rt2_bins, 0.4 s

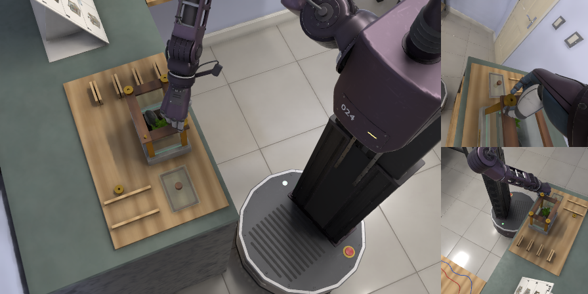R 304 -331 1039, 0 0 -100, 81 58 0, 18, tips 12 16 105, 15 57 105, 5 38 59, -8 35 52, -18 34 47. Base. Camera 592 127 2066, -28 -31 -91, -77 64 2

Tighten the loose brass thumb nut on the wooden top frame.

0 128 128 128 128 128 128 242 124 136 128 132 120 127 128 128 128 128 128 128 128 128 128 128 128 128
